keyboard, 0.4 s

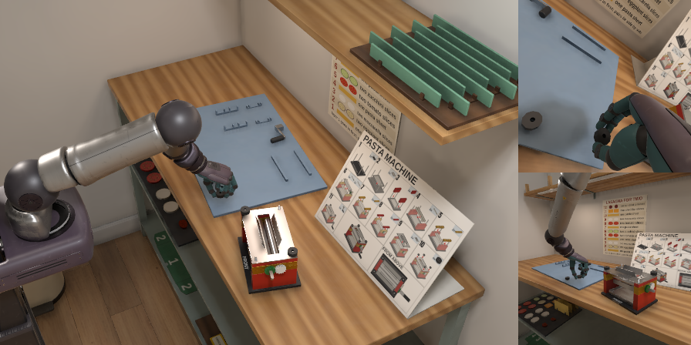R -130 1232 1346, 0 100 0, 98 0 18, 18, tips 15 31 124, 23 63 125, 6 64 125, -10 42 56, -22 41 51. Base. Camera 1290, -1 65 76, 100 1 0

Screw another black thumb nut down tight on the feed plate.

> d18 r60 s55 q27 x15 thumb 0 1 -1
